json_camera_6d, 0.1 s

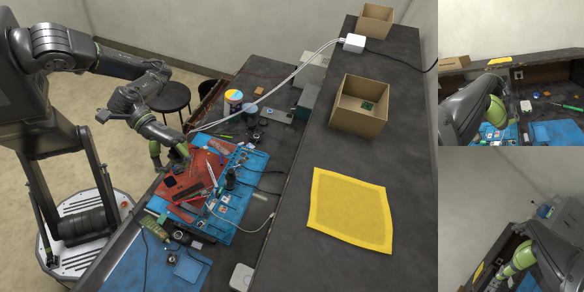R -562 161 279, 97 -16 18, 24 73 -64, 96, tips 15 -12 123, 21 106 124, 4 106 125, -13 107 122, -28 104 102. L -107 69 642, 20 97 16, -92 13 38, 8, tips 17 -30 105, 18 -62 107, 6 -43 74, -10 -40 66, -21 -39 59. Camera 1578, 3 -67 -74
{"right": {"position": [-0.562, 0.161, 0.279], "rotation": [0.026, -0.665, -0.747, 0.237, 0.730, -0.641], "gripper": 0.096, "thumb": [0.015, -0.012, 0.123], "index": [0.021, 0.106, 0.124], "middle": [0.004, 0.106, 0.125], "ring": [-0.013, 0.107, 0.122], "little": [-0.028, 0.104, 0.102]}, "left": {"position": [-0.107, 0.069, 0.642], "rotation": [-0.346, 0.221, -0.912, -0.916, 0.131, 0.379], "gripper": 0.008, "thumb": [0.017, -0.030, 0.105], "index": [0.018, -0.062, 0.107], "middle": [0.006, -0.043, 0.074], "ring": [-0.010, -0.040, 0.066], "little": [-0.021, -0.039, 0.059]}}

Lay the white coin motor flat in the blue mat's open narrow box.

{"right": {"position": [-0.562, 0.161, 0.279], "rotation": [0.025, -0.665, -0.747, 0.237, 0.729, -0.642], "gripper": 0.096, "thumb": [0.015, -0.012, 0.123], "index": [0.021, 0.106, 0.124], "middle": [0.004, 0.106, 0.125], "ring": [-0.013, 0.107, 0.122], "little": [-0.028, 0.104, 0.102]}, "left": {"position": [-0.128, 0.090, 0.686], "rotation": [-0.418, 0.337, -0.844, -0.886, 0.053, 0.460], "gripper": 0.010, "thumb": [0.018, -0.029, 0.107], "index": [0.018, -0.065, 0.108], "middle": [0.006, -0.043, 0.075], "ring": [-0.009, -0.040, 0.066], "little": [-0.021, -0.039, 0.060]}}
